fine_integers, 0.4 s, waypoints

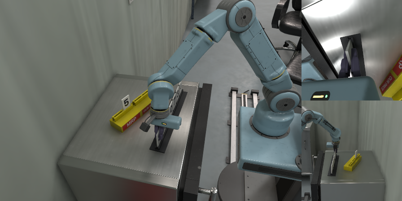R 495 281 55, 1 26 -97, 100 -8 -1, 4. Camera 327 833 717, 24 -72 -65, -96 -27 -6
49519,28105,5452,-21626,-20022,-2749,381

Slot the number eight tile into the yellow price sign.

50219,27801,10885,-22177,-20033,-3444,55
